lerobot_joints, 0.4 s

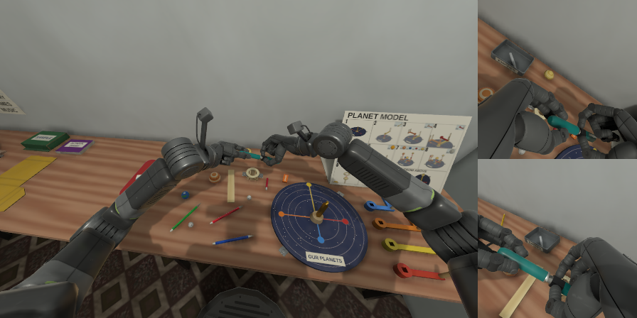R joints 71 35 -59 101 70 -57 51, 533 -4 169, -17 57 -81, 94 33 3, 4, tips 17 33 108, 18 59 109, 7 45 63, -10 43 56, -21 42 51. L joints 48 32 -37 126 35 -80 121, 511 54 206, 30 -85 -44, -80 -47 36, 7, tips 14 -36 125, 24 -58 125, 6 -57 126, -10 -43 56, -22 -42 51. Torso joints 216. Head 9 38. Camera 138 13 555, 70 12 -70, 15 -99 -2
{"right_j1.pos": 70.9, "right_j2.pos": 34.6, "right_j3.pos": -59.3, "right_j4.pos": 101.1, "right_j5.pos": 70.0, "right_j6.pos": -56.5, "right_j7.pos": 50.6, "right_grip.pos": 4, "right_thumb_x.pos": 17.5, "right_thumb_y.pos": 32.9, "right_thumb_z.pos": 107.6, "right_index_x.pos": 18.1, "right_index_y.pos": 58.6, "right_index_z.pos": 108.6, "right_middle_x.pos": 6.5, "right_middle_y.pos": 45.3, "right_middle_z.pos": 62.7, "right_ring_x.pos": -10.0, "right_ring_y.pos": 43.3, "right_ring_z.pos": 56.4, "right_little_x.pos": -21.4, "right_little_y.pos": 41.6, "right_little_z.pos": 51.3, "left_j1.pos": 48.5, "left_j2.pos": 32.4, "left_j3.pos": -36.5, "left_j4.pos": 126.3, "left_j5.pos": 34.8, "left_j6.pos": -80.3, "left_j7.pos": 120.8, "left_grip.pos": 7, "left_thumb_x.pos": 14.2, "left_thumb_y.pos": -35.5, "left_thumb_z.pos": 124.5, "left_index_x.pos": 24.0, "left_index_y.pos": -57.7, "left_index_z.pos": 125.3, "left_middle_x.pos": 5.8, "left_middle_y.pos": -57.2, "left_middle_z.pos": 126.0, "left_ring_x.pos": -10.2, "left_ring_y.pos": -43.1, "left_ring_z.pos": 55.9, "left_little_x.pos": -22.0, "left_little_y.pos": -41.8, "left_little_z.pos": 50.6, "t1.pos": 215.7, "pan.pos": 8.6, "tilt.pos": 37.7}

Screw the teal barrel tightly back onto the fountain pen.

{"right_j1.pos": 71.0, "right_j2.pos": 34.6, "right_j3.pos": -59.3, "right_j4.pos": 101.3, "right_j5.pos": 70.0, "right_j6.pos": -56.7, "right_j7.pos": 50.8, "right_grip.pos": 0, "right_thumb_x.pos": 20.2, "right_thumb_y.pos": 57.4, "right_thumb_z.pos": 91.2, "right_index_x.pos": 23.8, "right_index_y.pos": 35.7, "right_index_z.pos": 91.6, "right_middle_x.pos": 6.5, "right_middle_y.pos": 45.4, "right_middle_z.pos": 62.7, "right_ring_x.pos": -10.1, "right_ring_y.pos": 43.5, "right_ring_z.pos": 56.0, "right_little_x.pos": -21.0, "right_little_y.pos": 41.7, "right_little_z.pos": 51.4, "left_j1.pos": 60.0, "left_j2.pos": 22.0, "left_j3.pos": -31.9, "left_j4.pos": 110.5, "left_j5.pos": 59.7, "left_j6.pos": -107.4, "left_j7.pos": 156.8, "left_grip.pos": 0, "left_thumb_x.pos": 16.4, "left_thumb_y.pos": -46.2, "left_thumb_z.pos": 121.5, "left_index_x.pos": 22.2, "left_index_y.pos": -50.2, "left_index_z.pos": 122.8, "left_middle_x.pos": 5.8, "left_middle_y.pos": -54.7, "left_middle_z.pos": 125.0, "left_ring_x.pos": -10.3, "left_ring_y.pos": -43.4, "left_ring_z.pos": 55.8, "left_little_x.pos": -21.4, "left_little_y.pos": -41.4, "left_little_z.pos": 50.8, "t1.pos": 214.6, "pan.pos": 8.6, "tilt.pos": 37.7}
